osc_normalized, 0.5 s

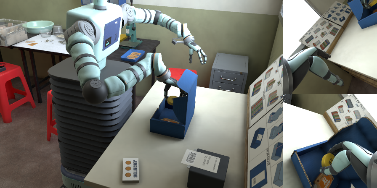R 478 -160 877, 0 0 -100, 95 32 -1, 46, tips 12 9 104, 18 65 105, 3 70 106. L 513 241 911, 21 -13 -97, -84 48 -25, 77, tips 12 6 104, 17 -81 107, 3 -85 105. Base. Camera 685 -1211 1462, -29 84 -47, 94 33 2

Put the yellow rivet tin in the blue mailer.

[0.069, 0.052, -0.427, 0.000, 0.000, 0.000, 0.23, 0.003, -0.001, 0.006, 0.001, 0.007, 0.001, 0.002, 0.003, 0.001, -0.001, 0.001, 0.001, 0.000, 0.000, 0.000, -0.91, 0.000, 0.000, 0.000, 0.000, 0.000, 0.000, 0.000, 0.000, 0.000, 0.000, 0.000, 0.000]
